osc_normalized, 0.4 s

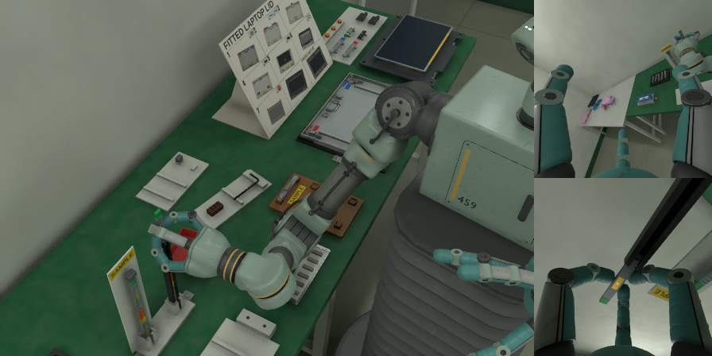R 479 -469 1024, 21 -98 3, 98 21 0, 18, tips 0 -21 132, 14 8 131, -11 7 132. L 431 55 1255, 61 -79 -11, -78 -56 -28, 142, tips 0 82 147, 71 -41 147, -71 -41 147. Base. Camera 894 127 1881, -54 -44 -72, -63 78 0

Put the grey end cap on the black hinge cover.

[-0.007, 0.020, 0.021, 0.000, 0.000, 0.000, 0.63, 0.000, 0.006, 0.000, 0.011, 0.011, 0.006, -0.033, 0.017, 0.000, 0.000, 0.000, 0.000, 0.000, 0.000, 0.000, -1.00, 0.000, 0.000, 0.000, 0.000, 0.000, 0.000, 0.000, 0.000, 0.000, 0.000, 0.000, 0.000]
